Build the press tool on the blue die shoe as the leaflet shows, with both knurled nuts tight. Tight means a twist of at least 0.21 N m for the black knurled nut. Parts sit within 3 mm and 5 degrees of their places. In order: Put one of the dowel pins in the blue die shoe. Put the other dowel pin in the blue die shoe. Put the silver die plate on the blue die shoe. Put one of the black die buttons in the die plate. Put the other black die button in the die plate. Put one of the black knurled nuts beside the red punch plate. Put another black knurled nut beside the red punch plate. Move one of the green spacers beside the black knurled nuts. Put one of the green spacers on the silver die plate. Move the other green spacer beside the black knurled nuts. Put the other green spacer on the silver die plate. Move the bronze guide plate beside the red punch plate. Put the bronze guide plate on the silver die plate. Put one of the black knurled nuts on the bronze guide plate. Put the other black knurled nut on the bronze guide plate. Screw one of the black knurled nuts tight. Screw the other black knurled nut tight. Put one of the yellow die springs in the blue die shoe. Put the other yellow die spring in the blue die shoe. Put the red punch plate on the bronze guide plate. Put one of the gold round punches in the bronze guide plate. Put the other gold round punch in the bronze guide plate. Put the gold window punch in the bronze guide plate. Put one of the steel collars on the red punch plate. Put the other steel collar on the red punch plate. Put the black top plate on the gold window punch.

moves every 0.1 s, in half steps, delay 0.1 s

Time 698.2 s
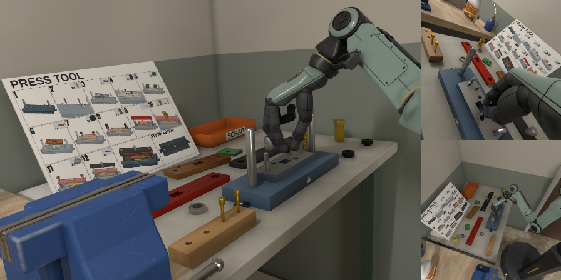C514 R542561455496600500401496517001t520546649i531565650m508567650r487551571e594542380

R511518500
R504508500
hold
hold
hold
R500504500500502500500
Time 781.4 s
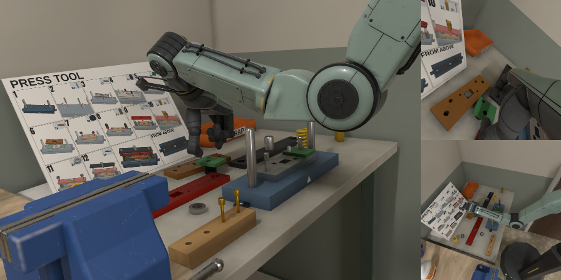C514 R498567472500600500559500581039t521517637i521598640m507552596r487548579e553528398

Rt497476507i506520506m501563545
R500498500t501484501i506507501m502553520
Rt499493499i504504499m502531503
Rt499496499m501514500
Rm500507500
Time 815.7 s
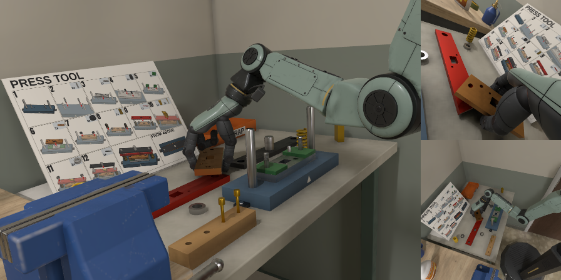C514 R498576471498600500400498507039t520527648i531588650m508582649r487549571e575534403

Rr500501497
hold
hold
Rt501511498i499494499m500495499r500501500
Rt501513498i499493499
Rt501514498i499492499m500493499
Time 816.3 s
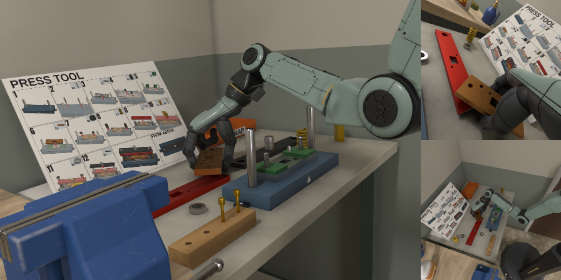C514 R498576471498600500400498507038t520527648i531588650m508582649r487551568e575534403

R500494500
Rt501514497r500501499
hold
R500494500
Rt501516496i499491498
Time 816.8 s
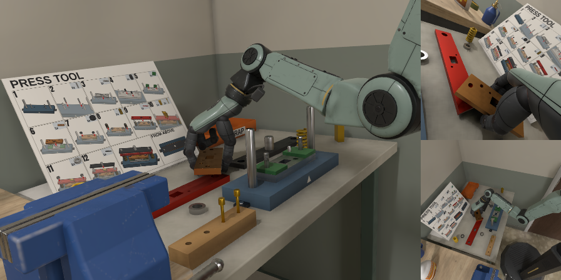C514 R498576471498600500400498507036t520528648i531587650m508580650r487552567e575534403

Rt501518496i499490498m499494498
hold
Rm500493498
Rt502518496
hold
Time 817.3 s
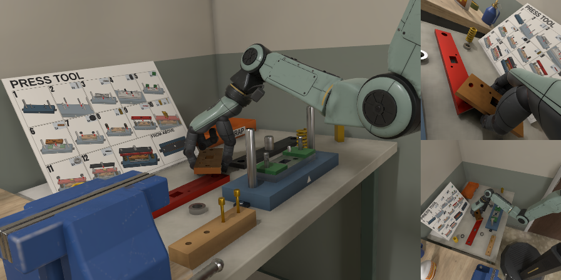C514 R498576472498600500400498507035t520529648i531587650m508580649r487552567e575534403

hold
R500488500
R500482500
R502480499
R502480499
R501470497
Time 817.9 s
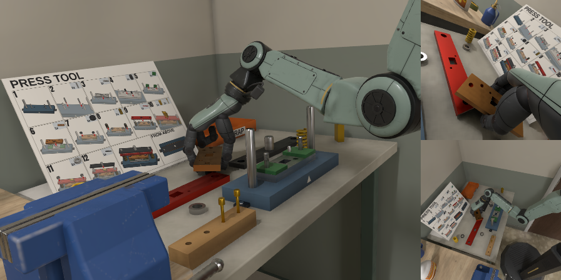C514 R498574472498600500400498507035t520529648i531587650m508580649r487552567e575534403

R499464498
R500466500
R502470499
R502476499
hold
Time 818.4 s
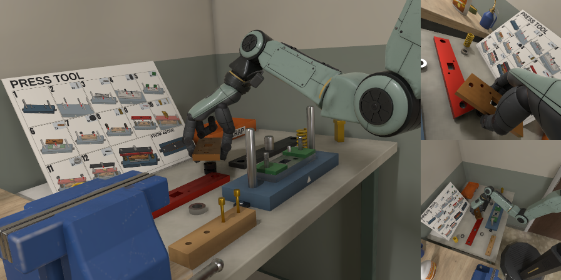C514 R498567472498600500400498507035t520529648i531586650m508580649r487552567e574533404

hold
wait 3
R502494499
hold
hold
hold
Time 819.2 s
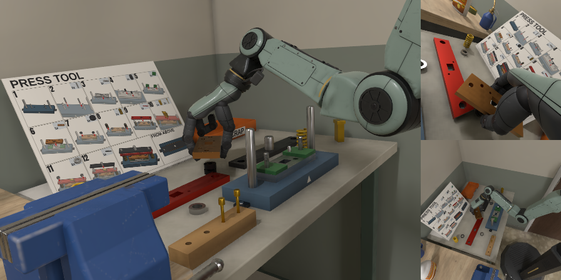C514 R498567472498600500400498507035t520529648i531586650m508580649r487552567e574533404

R512476493500506500500
R526460485500512500500
R540464477502518499500
R551476471501522497500
R554482469498524496500
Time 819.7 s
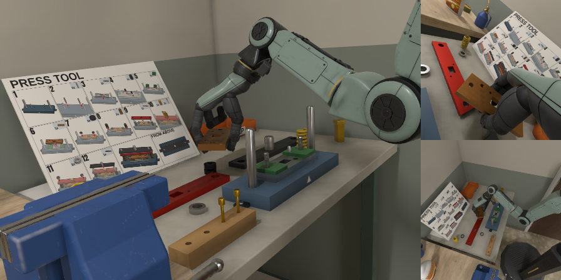C514 R505562468499600501402499518035t520529648i531587650m508580650r487552567e577536400

R553482472498526496500
R553484472499526498500
R553484472501524497500
R552484470500524496500
R552484470500524496500
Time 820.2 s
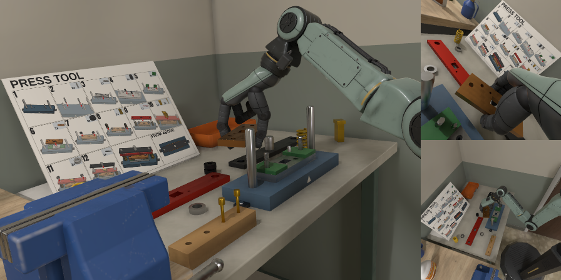C514 R520559461501600501409501541035t520529648i531587650m509580650r487552567e586540387

R552484470501524497500
R552484470499524498500
R553484472498524496500
R551486472500524496500
R535500481501516497500
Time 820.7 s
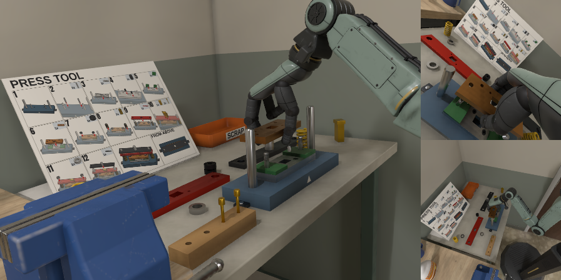C514 R534556453503600500421503561035t520529648i531587650m509580650r487552567e594542374

R520512490501508497500
R508510494499504498500
R503502497500502500500
hold
hold
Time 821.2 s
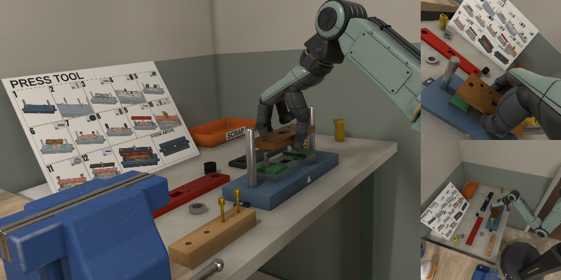C514 R539559451504600500425503566035t520529648i531586650m509580650r487552567e597542368

hold
R500502500
R500510500
R500510500499498498500
R500506500
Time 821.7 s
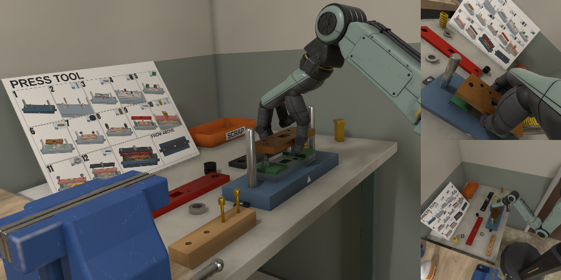C514 R538562451505600500425504566035t520529648i531586650m509580650r487552567e598542367

R500508500
R502508499
R501502497
R501496497503500501500
hold
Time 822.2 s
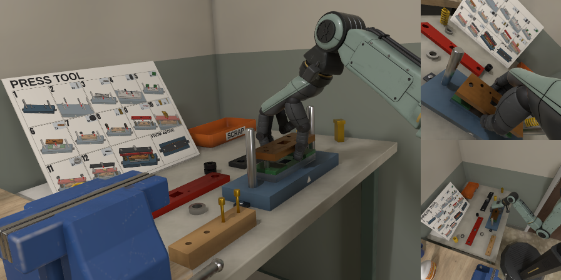C514 R539565451505600500425504566035t520529648i531587650m509580650r487552567e598542366

hold
R500498500t501514497i499493499m499496498
Rt500505499i500498500m500498500
Rt500499500i500501500m501500500
Rm500501500
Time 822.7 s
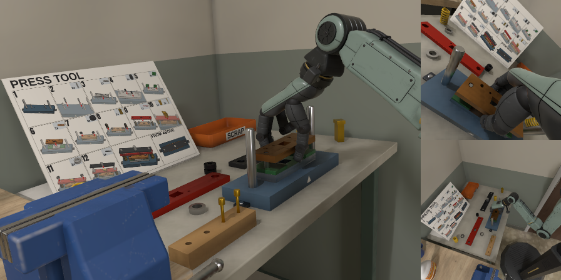C514 R539565451505600501425503566037t520528648i531587650m508580650r487552567e599542365

Rt500501500
Rt500501500i500499500m500500499
Rt500499500i500502500m500502500
Rm500501499
Rt500500499m500501499
hold
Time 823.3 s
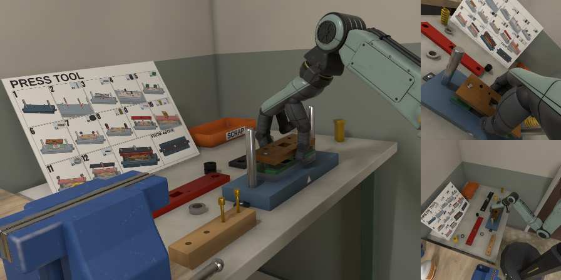C514 R539565451505600501425503566045t520524648i531592650m509585650r487552567e598542365

Rt501500499i500501499
Rt500496500i499504500m500505500r500498505
Rm499508500r500498506
Ri500502501m499508500r500499506
Rt500498500i500501500m499506499r500499507
Rt500495501i500503500m499505499r500499506
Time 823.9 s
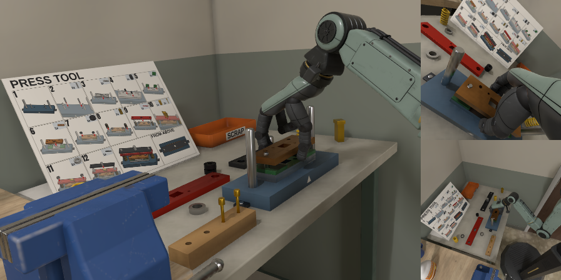C514 R539565451505600501425503566056t520521648i530596650m508596650r487550573e598542365

Rt500492501i500507500m500508499r500498505
Ri500508500m500505500r500499502
Ri500503500m501500501
Ri500499500
R500496500i500496500
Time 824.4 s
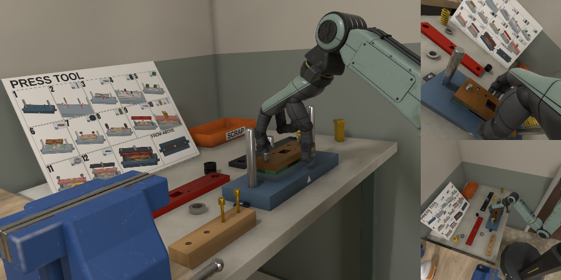C514 R539565451505600501425503566071t520513649i530604650m508603649r487548579e599542365

R500478500m500499500
R498456501t500501500i500499500m500498500
R491444504498498501500t500504500i500497500m500495500
R480448510498496501500t500508500i500494500m500492500
R452474526498490501500t500510500i500491500m500490500
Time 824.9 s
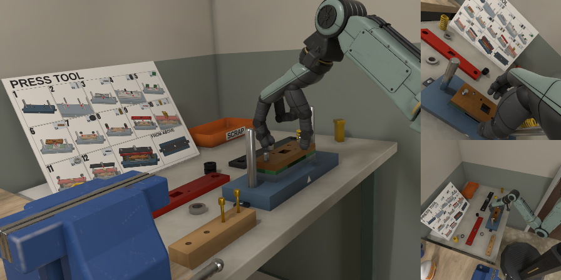C514 R537555451505600501424503565065t520514649i530599650m508598650r487548579e595542372

R423500540498482501500t500510500i500490500m500489500
R411512545499478503500t500508500i500494500m500494500
R409512546500478504500t500503500i500495500m500496500
R409512546500478504500t500499500i500499500
R412512545500480504500t500504499i500496499m500496499
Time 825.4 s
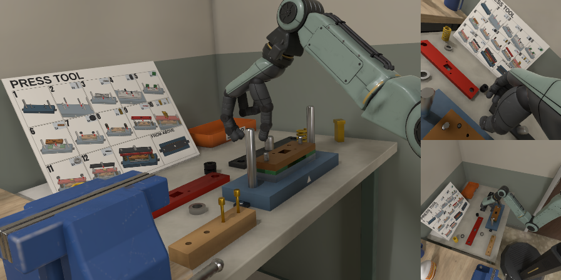C514 R518555461504600500415503552042t520526649i530588650m508586650r487548579e585540387

R419512540500482506500t500502500i500498500m500499500
R430512535502484506500t500504499i500498500m500498499
R455520523502490504500t499500500m500501500
R479524511501496502500
R493518505501498502500t500499500
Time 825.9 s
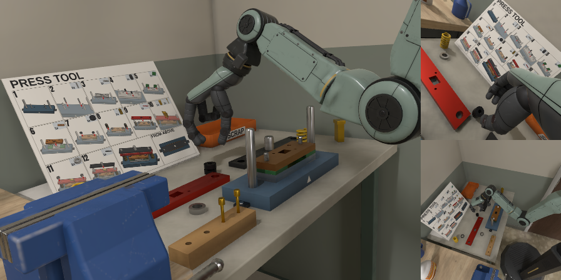C514 R498559470501600500408501538036t520529648i530585650m508583649r487548579e574535400

R498508501t500499500
R500504500501500502500
hold
hold
hold
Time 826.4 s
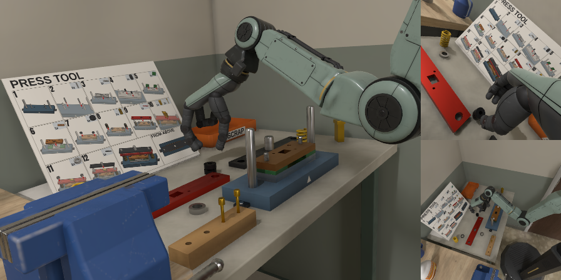C514 R497562471500600500407500537038t519528649i530585650m508584650r487548579e574535400

R500520500
R500540500
R500544500501500502500
R500536500
R500528500
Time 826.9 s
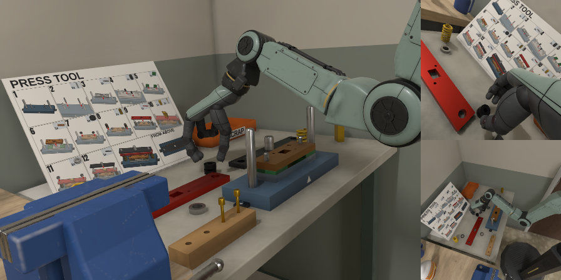C514 R497570471500600500407500537038t519528649i530585650m508584650r487548579e576536397

R502520499
R500510500
hold
hold
Rt500501500i500498500m500499500
Rt500505500i500495500m500495500
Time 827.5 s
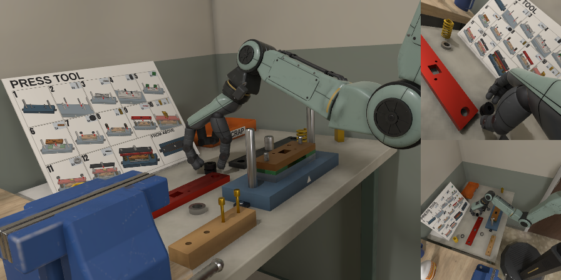C514 R497573471500600500407499537038t519528649i530585650m508584650r487548579e576537397

hold
Rt500504500i500495500m500495500
Rt500504500i500495500m500495500
Rt500504500i500495500m500495500
Rt500504500i500495500m500495500
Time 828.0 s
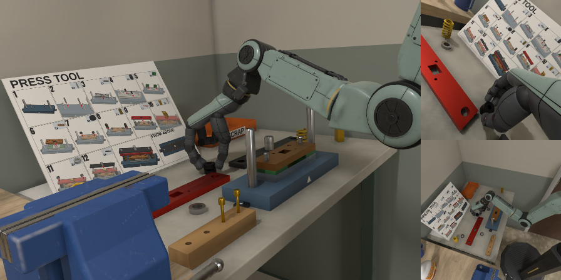C514 R497573471500600500407499537024t520534649i530577650m508577650r487548579e576537397

Rt500499500i500497500m500501500
Rt500504499i500498499m500498499
Rt501509497i500497498m500496498r500501497
Rt501511497r500500496
Rt501508498
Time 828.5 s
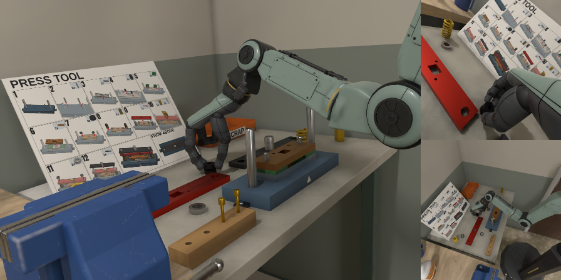C514 R497573471500600500407500537022t520535648i531575650m508576650r487549578e576537397

Rr500500497
Rr500500497
Rr500500497
Rr500501497
Rr500501497
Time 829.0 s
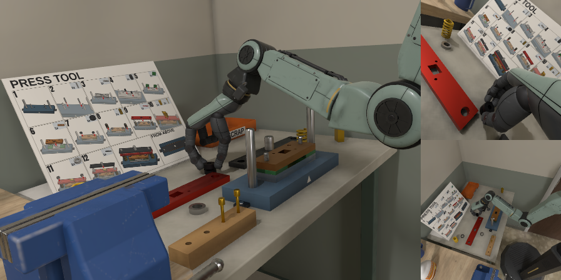C514 R497573471500600500407500537022t520535648i531575649m509576650r487549572e576537397

hold
Rr500501497
hold
hold
Rr500502499
hold
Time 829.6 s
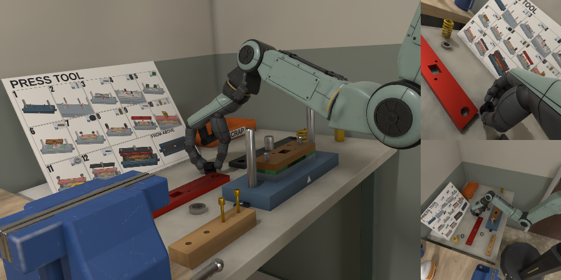C514 R497573471500600500407500537022t520535648i531575649m509576650r487552567e576537397

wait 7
R500476500
R506452500
R532448498500496500500
R562456492498492501500t501508498i499496499m499495498
R583464487498490501500t501509498
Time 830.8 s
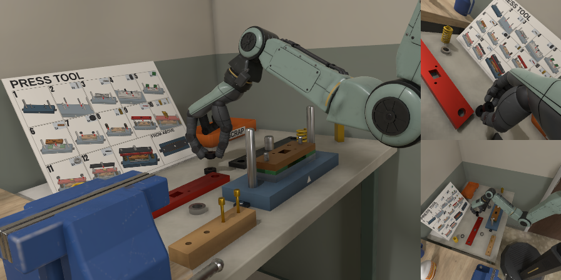C514 R500565471500600501407499536022t520535648i531575649m509576650r487552567e577536397

R596470487499490498500t501510498i499495499m499494498
R601474487499490498500
R599474488499488498500m500495498
R601476487497488499500
R599476488497488499500
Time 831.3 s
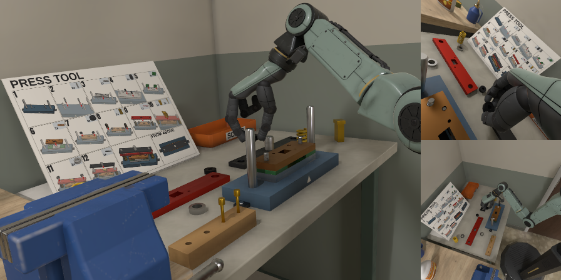C514 R525557468499600501404498527021t520535648i531575650m508576650r487552567e586539393

R591478489498490496500
R578482490498492496500
R553498493497494499500
R529516497497496499500
R513516499
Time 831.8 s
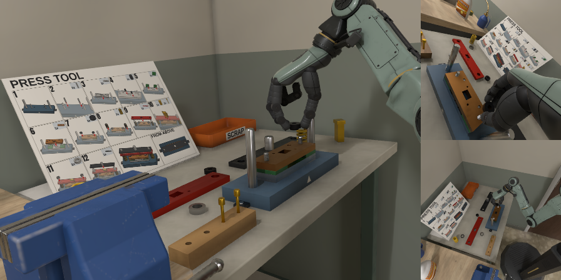C514 R547552465499600501402498519021t520535648i531575650m508576649r487552567e592540392

R504508500
hold
hold
hold
R502506499501498497500
R502510499503498497500
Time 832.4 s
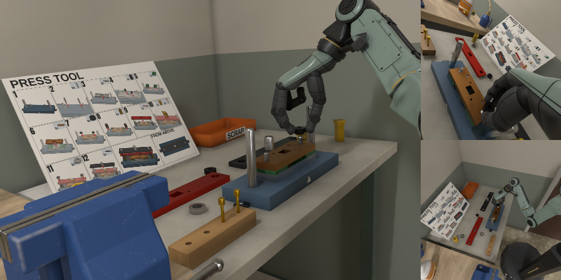C514 R549554465500600500402500518021t520535648i531575650m508576649r487552567e593540391

R502510499
R501510497
R500512500
R500514500
hold
